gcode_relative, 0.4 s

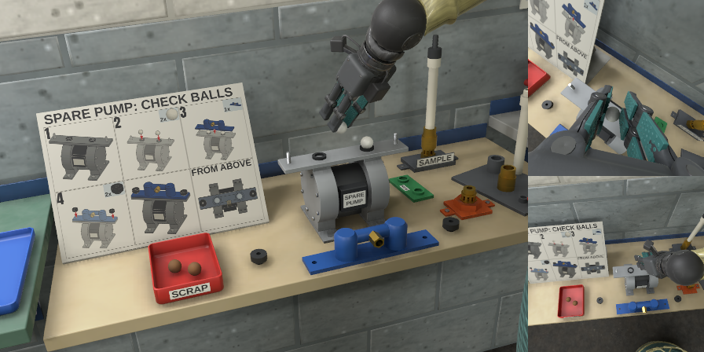R 616 189 1030, 54 24 -81, 35 -94 -5, 23. Camera -312 551 1406, 87 -19 -45, -25 -96 -8

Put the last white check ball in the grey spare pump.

G91 G1 X-16.4 Y32.4 Z-9.6 A0.2 B0.1 C0.3 S13.6
